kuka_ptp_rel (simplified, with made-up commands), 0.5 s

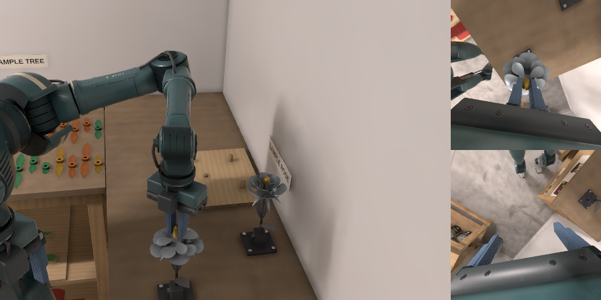R joints 126 41 -99 107 -59 97 -114, 387 -153 1241, 0 0 -100, 0 100 0, 110. L joints 108 50 -101 109 -78 89 149, 432 207 1116, 1 0 -100, 100 1 1, 15. Torso joints 485. Base. Camera 825 -409 1800, -36 75 -55, 88 47 6

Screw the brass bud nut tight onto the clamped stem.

L: PTP_REL {A1 -0.36, A2 0.07, A3 -0.16, A4 0.18, A5 -0.37, A6 -0.36, A7 0.08}
L: GRIP(7.8)
